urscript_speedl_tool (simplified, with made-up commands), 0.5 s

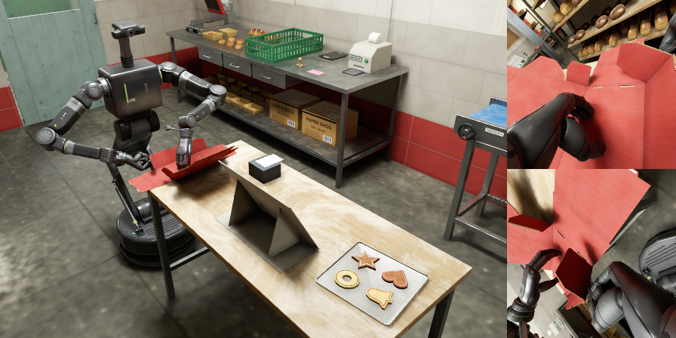R -551 1009 1888, 83 -18 52, 33 93 -19, 0, tips 21 44 80, 17 46 124, 6 43 74, -10 40 66, -22 39 60. L -395 1041 1851, 0 100 -1, 14 0 99, 59, tips 16 -10 124, 21 -84 125, 4 -85 125, -12 -85 122, -26 -84 111. Base. Camera 1879, -2 50 86, 100 4 0

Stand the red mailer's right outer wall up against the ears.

right: speedl(in_tool([0.019, 0.023, -0.215, -0.12, 0.00, 0.01]), a=5)
right: rq_move(255)
right: set_thumb([0.000, 0.000, 0.000])
right: set_index([0.001, 0.002, 0.000])
right: set_middle([0.000, 0.000, 0.000])
right: set_ring([0.000, 0.000, 0.000])
right: set_little([0.000, 0.000, 0.000])
left: speedl(in_tool([0.001, 0.000, 0.000, 0.00, 0.00, 0.00]), a=5)
left: rq_move(89)
left: set_thumb([0.000, 0.002, 0.000])
left: set_index([0.000, -0.002, 0.000])
left: set_middle([0.000, 0.000, 0.000])
left: set_ring([0.000, 0.000, 0.000])
left: set_little([0.000, 0.000, 0.000])
set_base([0.000, 0.000, 0.000])
